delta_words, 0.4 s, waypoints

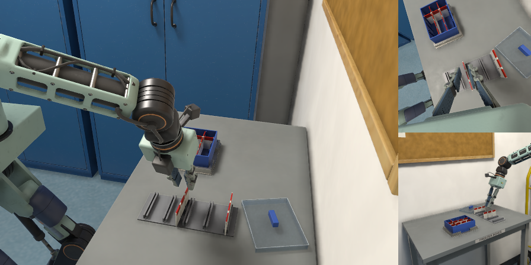R -23 514 637, 16 89 43, 94 0 -34, 23. Base. Camera 608, 1 52 85, 100 -2 0

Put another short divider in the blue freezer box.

R left 2 down 13 near 12 ccw 5 B500500500
